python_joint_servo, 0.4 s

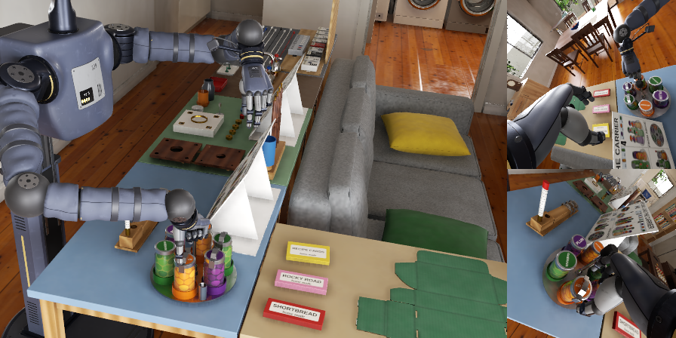R joints 60 46 -72 83 106 -70 -73, 515 -190 142, 0 0 -100, -17 99 0, 51, tips 15 1 124, 15 91 125, 7 43 70, -10 41 60, -22 40 55. L joints 85 35 -61 95 85 -79 4, 562 75 413, 0 0 -100, -58 82 0, 66, tips 15 -6 124, 24 -87 125, 6 -88 125, -10 -40 66, -21 -39 60. Torso joints 770. Base. Camera 1057 -1274 1034, -29 83 -48, 93 36 7
right.servo_j([1.056, 0.808, -1.254, 1.455, 1.848, -1.222, -1.276])
right.gripper.move(0.051)
right.move_thumb(0.015, 0.001, 0.124)
right.move_index(0.015, 0.091, 0.125)
right.move_middle(0.007, 0.043, 0.070)
right.move_ring(-0.010, 0.041, 0.060)
right.move_little(-0.022, 0.040, 0.055)
left.servo_j([1.479, 0.605, -1.073, 1.658, 1.486, -1.372, 0.066])
left.gripper.move(0.066)
left.move_thumb(0.015, -0.006, 0.124)
left.move_index(0.024, -0.087, 0.125)
left.move_middle(0.006, -0.088, 0.125)
left.move_ring(-0.010, -0.040, 0.066)
left.move_little(-0.021, -0.039, 0.060)
torso.move(0.770)
base.move(0.000, 0.000, 0.000)

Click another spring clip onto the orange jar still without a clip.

right.servo_j([1.201, 0.842, -1.223, 1.561, 1.911, -1.351, -1.152])
right.gripper.move(0.049)
right.move_thumb(0.015, 0.002, 0.124)
right.move_middle(0.007, 0.043, 0.074)
right.move_ring(-0.010, 0.040, 0.065)
right.move_little(-0.021, 0.039, 0.059)
left.servo_j([1.480, 0.604, -1.073, 1.656, 1.487, -1.373, 0.065])
left.move_index(0.023, -0.087, 0.125)
left.move_ring(-0.010, -0.040, 0.065)
